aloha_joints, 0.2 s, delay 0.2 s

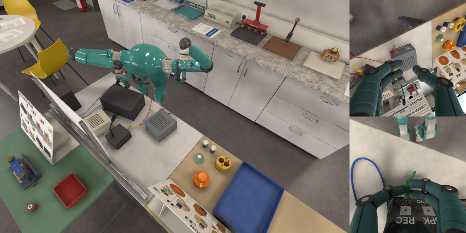R joints 145 67 -86 143 114 -77 19, 303 -104 891, 2 0 -100, 10 100 0, 6, tips 0 -13 129, 12 10 130, -12 10 131. L joints 147 108 -57 110 -70 114 79, 399 379 1157, 48 0 -88, 69 62 37, 19, tips 0 19 145, 12 -18 146, -12 -17 146. Torso joints 327. Base. Camera 1229 518 1931, -58 -11 -81, -23 97 3
[2.567, 1.884, -0.988, 1.916, -1.223, 1.996, 1.377, 0.15, 0.000, 0.019, 0.145, 0.012, -0.018, 0.146, -0.012, -0.017, 0.146, 2.534, 1.173, -1.503, 2.493, 1.988, -1.341, 0.323, 0.05, 0.000, -0.013, 0.129, 0.012, 0.010, 0.130, -0.012, 0.010, 0.131, 0.327, 0.000, 0.000, 0.000]

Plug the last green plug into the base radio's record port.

[2.567, 1.884, -0.988, 1.916, -1.223, 1.996, 1.377, 0.15, 0.000, 0.019, 0.145, 0.012, -0.017, 0.146, -0.012, -0.018, 0.146, 2.520, 1.195, -1.504, 2.467, 1.990, -1.353, 0.283, 0.00, 0.000, -0.008, 0.126, 0.012, 0.007, 0.128, -0.012, 0.005, 0.128, 0.327, 0.000, 0.000, 0.000]
